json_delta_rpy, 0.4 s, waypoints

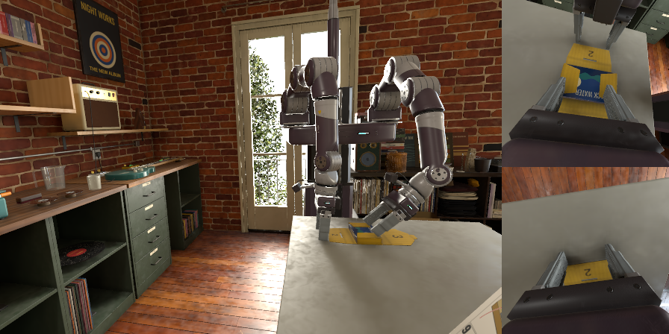R 418 -147 873, -1 -7 -100, -100 9 0, 72. L 438 1 898, -5 -73 -68, -100 8 -1, 72. Base. Camera 1190 -308 1211, -98 -7 -16, -7 100 -4

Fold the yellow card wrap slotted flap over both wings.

{"right": {"position": {"x": 1.8, "y": 5.1, "z": 4.4}, "rotation": {"roll": 0.4, "pitch": -0.3, "yaw": 0.0}, "grip": 0.77}, "left": {"position": {"x": -1.3, "y": 0.9, "z": -4.4}, "rotation": {"roll": 0.3, "pitch": -0.1, "yaw": -0.1}}}
